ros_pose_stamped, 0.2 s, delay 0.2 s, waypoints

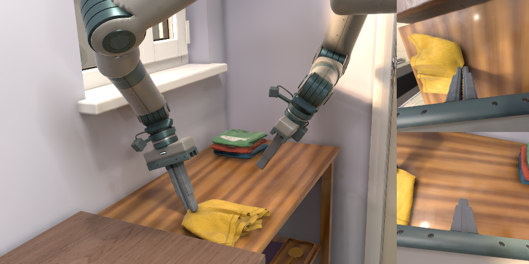R 342 -76 855, 56 0 -83, 0 -100 0, 0. L 439 155 808, -36 0 -93, 93 0 -36, 3. Base. Camera -99 1024 1285, 48 -83 -27, -87 -49 -5
right_pose: {position: {x: 0.3424, y: -0.0760, z: 0.8555}, orientation: {x: 0.956, y: 0.001, z: 0.294, w: 0.001}}
right_gripper: {position: 0.0000}
left_pose: {position: {x: 0.4390, y: 0.1548, z: 0.8075}, orientation: {x: -0.695, y: -0.695, z: 0.129, w: 0.128}}
left_gripper: {position: 0.0033}
base: {forward: 0.0000, left: 0.0000, turn_left: 0.000}

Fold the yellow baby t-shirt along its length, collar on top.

right_pose: {position: {x: 0.3424, y: -0.0758, z: 0.8555}, orientation: {x: 0.956, y: 0.002, z: 0.294, w: -0.002}}
left_pose: {position: {x: 0.4593, y: 0.1514, z: 0.8069}, orientation: {x: -0.698, y: -0.698, z: 0.112, w: 0.111}}
left_gripper: {position: 0.0060}
base: {forward: 0.0008, left: -0.0003, turn_left: 0.000}
